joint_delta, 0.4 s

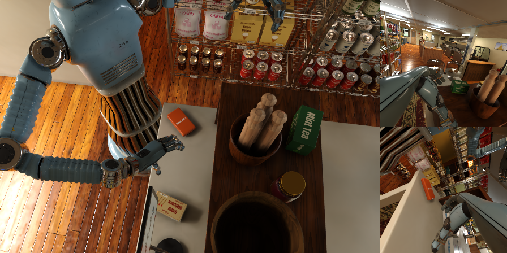R joints 56 66 -69 105 129 -36 -102, 454 -78 99, 44 20 -88, -31 95 6, 97, tips 16 32 128, 25 146 127, 7 146 128, -11 147 123, -27 150 106. L joints 21 82 46 130 81 -98 97, 397 289 512, 43 -62 -66, -80 -59 3, 108, tips 16 -23 126, 25 -155 127, 6 -155 127, -11 -156 122, -28 -156 103. Torso joints 470. Camera 774 -219 1157, -32 25 -91, 61 79 0

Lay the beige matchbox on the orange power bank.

R465449604242598250277499t500500500i500499499m500500499r500500500l500500500 L500500500500499501499500
